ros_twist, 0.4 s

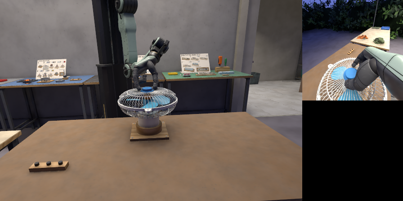R 481 -215 222, 53 -27 -80, -44 -90 1, 35, tips 20 19 149, 19 93 150, 8 53 83, -14 48 76. Base. Camera 1068 -724 390, -71 64 -29, 68 73 -4

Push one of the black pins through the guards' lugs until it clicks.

twist: {linear: {x: -0.025, y: -0.002, z: 0.057}, angular: {x: -0.01, y: 0.03, z: 0.04}}
gripper: {position: 0.035}
thumb: {thumb_x: -0.001, thumb_y: -0.001, thumb_z: 0.000}
index: {index_x: 0.000, index_y: 0.000, index_z: 0.000}
middle: {middle_x: 0.000, middle_y: -0.002, middle_z: 0.009}
ring: {ring_x: 0.000, ring_y: 0.000, ring_z: 0.005}
cmd_vel: {linear: {x: 0.000, y: 0.000}, angular: {z: 0.000}}
